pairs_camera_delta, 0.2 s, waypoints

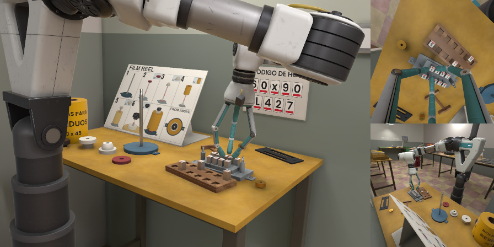R 124 82 975, -13 95 30, -77 -29 57, 24, tips 0 -17 199, 17 9 200, -17 9 200. Base. Camera 1162, 3 -97 -23

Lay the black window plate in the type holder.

position x=+24 y=-28 z=+17 rotation rx=+0.5 ry=-8.0 rz=-2.9 grip=+7 thumb thumb_x=+0 thumb_y=-5 thumb_z=+1 index index_x=+2 index_y=+1 index_z=+0 middle middle_x=-2 middle_y=+1 middle_z=+0 | base forward=+0 left=+0 turn_left=+0.0
